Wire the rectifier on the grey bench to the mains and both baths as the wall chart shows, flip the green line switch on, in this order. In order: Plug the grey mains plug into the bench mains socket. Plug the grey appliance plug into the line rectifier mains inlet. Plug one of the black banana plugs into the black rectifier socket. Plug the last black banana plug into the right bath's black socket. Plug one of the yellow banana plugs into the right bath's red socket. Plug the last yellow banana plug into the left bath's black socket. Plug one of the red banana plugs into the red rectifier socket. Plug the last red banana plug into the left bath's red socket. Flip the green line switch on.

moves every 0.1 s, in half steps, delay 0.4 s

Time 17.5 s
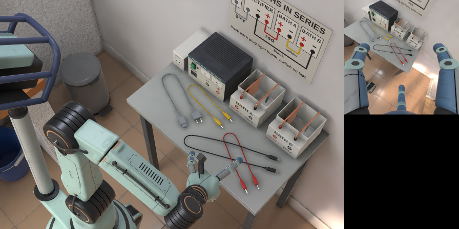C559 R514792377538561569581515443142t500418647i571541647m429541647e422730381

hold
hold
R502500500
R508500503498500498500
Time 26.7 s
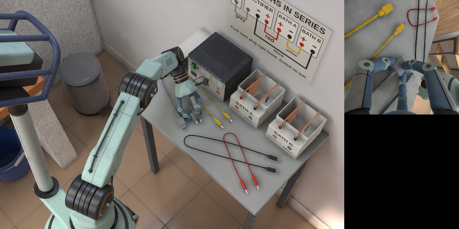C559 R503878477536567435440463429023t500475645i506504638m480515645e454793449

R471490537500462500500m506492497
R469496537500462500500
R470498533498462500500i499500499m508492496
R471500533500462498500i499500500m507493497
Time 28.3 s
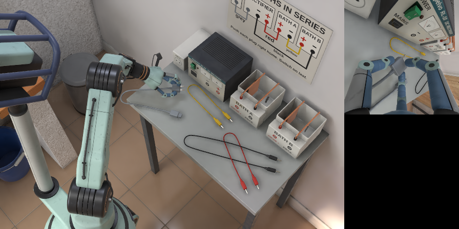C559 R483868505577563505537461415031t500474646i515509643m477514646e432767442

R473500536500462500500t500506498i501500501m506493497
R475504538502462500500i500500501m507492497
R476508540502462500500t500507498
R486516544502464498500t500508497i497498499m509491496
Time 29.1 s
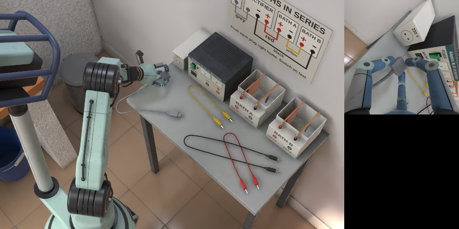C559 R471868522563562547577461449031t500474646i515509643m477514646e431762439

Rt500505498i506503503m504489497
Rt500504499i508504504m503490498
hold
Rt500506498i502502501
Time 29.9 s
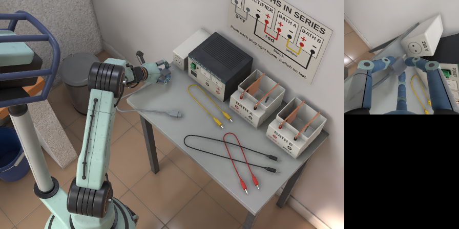C559 R472873529556562555583461459032t500474646i516509643m477514646e434767442

R519488516494492511500t500509497i497498499m509491496
R510492510t500506498i501500500m505493497
hold
hold
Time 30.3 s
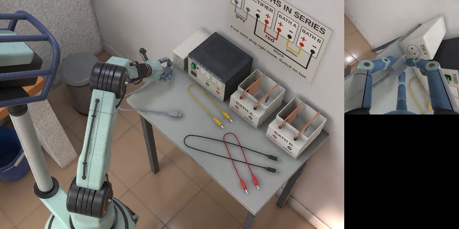C559 R475872532551567554586465464032t500474646i516509643m477514646e436766441

hold
hold
hold
hold
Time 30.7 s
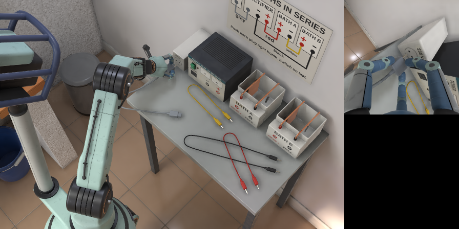C559 R476871533547570554588467467032t500474646i516509643m477515646e438766440

R505498507496498501500
R508494512493496503500
R508494512493496503500
R508496512
R507500507498500502500
R508504503
R506506499
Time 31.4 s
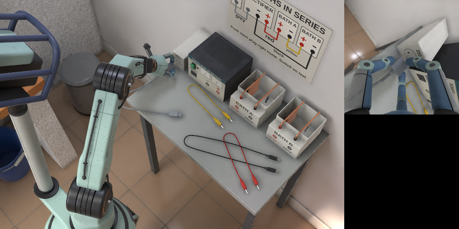C559 R477871534545572553589467469032t500474646i516509643m477514646e439766440

R506504499
R504502503
R503502505
R503502505
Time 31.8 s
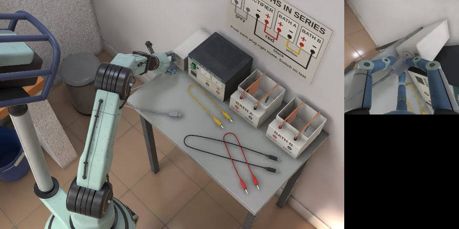C559 R479871536544573552590467470032t500474646i516509643m477514646e440767441

R506500503
hold
hold
R500500502
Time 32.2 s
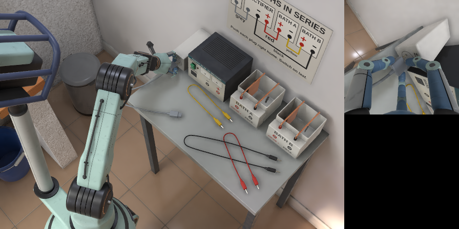C559 R480871536544573552590467470032t500474646i516509643m477514646e440768441

hold
hold
R505500505t500508497i498499499m508492497
R509500508t500512495i493496497m513489494
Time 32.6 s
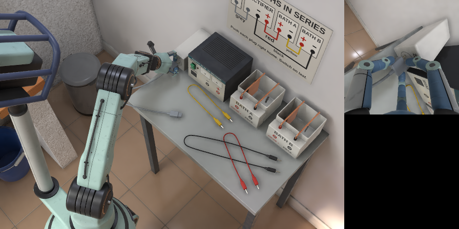C559 R480871537544573552590467470032t500474646i516509643m477514646e440768441

R510500510t500514494i491495495m516488493
R512500512t500517493i489494494m520486490
R514500513t500519491i490494493m523484487
R514500513t500521490i490494494m526481485
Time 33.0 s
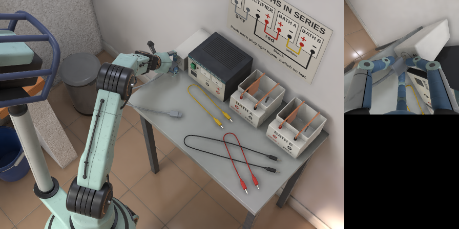C559 R480871537544573552590467470032t500474646i516509643m476514646e440769441

R516498515t500523488i491495494m529479482
R517498517t500525486i492495495m531478479
R518500515t500525487i494497496m533479477
Ri496498497
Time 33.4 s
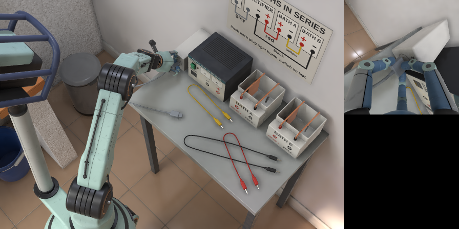C559 R482872539544574552590467470021t500476645i505503637m478515646e441770442

R510500512i496498498
R510500510
R503500505
R498500498
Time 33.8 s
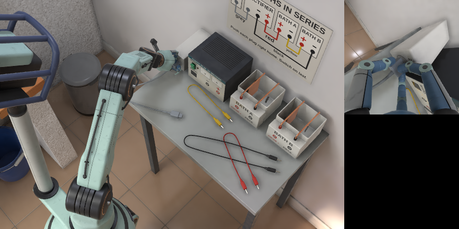C559 R483871540544574551590468470019t500476645i499499633m477514645e442771443

R497500495
Ri495497496m532479478
hold
R498498498
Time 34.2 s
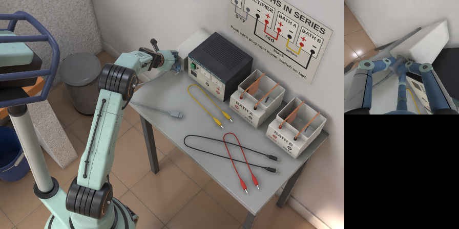C559 R483871540544574551590468470018t500476645i499500633m478515645e442771443

hold
hold
R500500500500500500500
Rt500523488i494495496m531476478
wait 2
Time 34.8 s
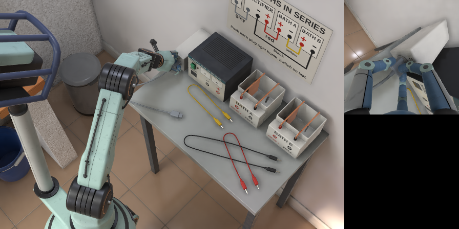C559 R483872540544573552590468470017t500477644i500501634m479516645e441770442

R498500498t500514494i496497498m520485489
R498498498t500503499i499500500m504497499
R499498496500496498500t500498500i501501500m499501500
Rt500497500i503502501m497502500
R498500498
hold
R500500500i501501500m501499500
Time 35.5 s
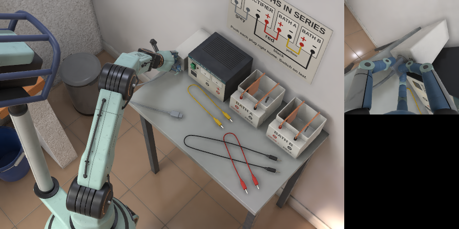C559 R483871540544573552589468469018t500476645i500500634m478517646e441770442

hold
Rt500499500i501500500
R498500498i501500500
R495498495t500499500i502501500m499500500
R490496490i501501500
R483490481500502500500t500504499i498499499m502499499
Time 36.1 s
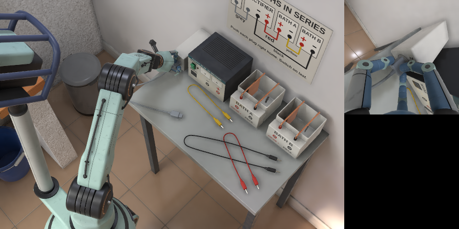C559 R482871539544573553590467471024t500473645i502503634m476518646e441770442

R474476467500504500500t500503500i507504504m502498500
R470470454500510500500t500501501i513507509m500498501
R474474444500522498500t500498502i517509510m499498501
R480484441501532496500t500497501i514507507m498498500
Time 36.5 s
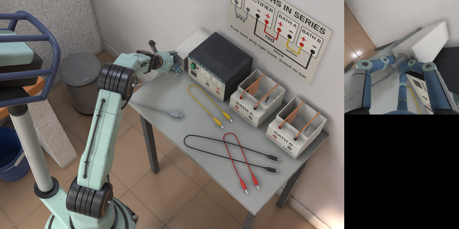C559 R481871538544573553590467471026t500472645i504503634m476518646e441769441

R486492445501536496500i509505504m499499500
R491498448501536496500i505503502
R493502448501538496500i503502501
R495502452501538494500i502501501
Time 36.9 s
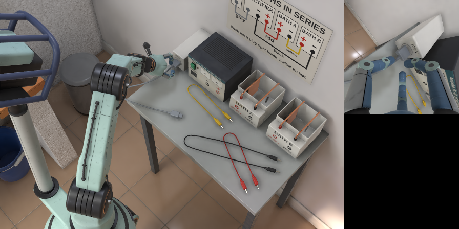C559 R476866528549572549587467463031t500474646i514509642m476516646e437761436

R495502452501538494500
R494502454501536496500
R496502457501536496500
R496504457499536494500
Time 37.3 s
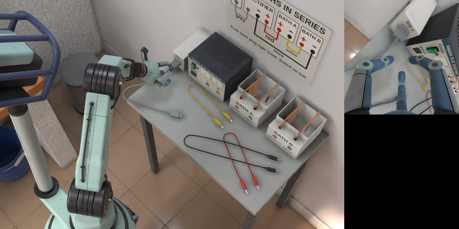C559 R474865516562570536573466441040t500472646i523514646m476515646e432758435

R496502457499538494500
R496502455499538496500
R496502455499536496500
R497504453499536496500
